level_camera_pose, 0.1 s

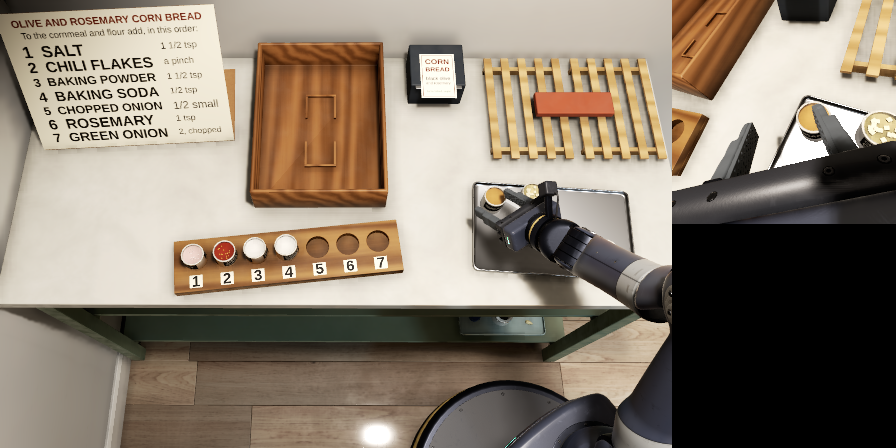R 309 1105 486, -43 61 66, 84 0 54, 62. Base. Camera 1202, 0 93 37, 100 0 0
R577776372457561566584500554062 B500500500

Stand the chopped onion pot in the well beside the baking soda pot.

R591777374464561570589500545062
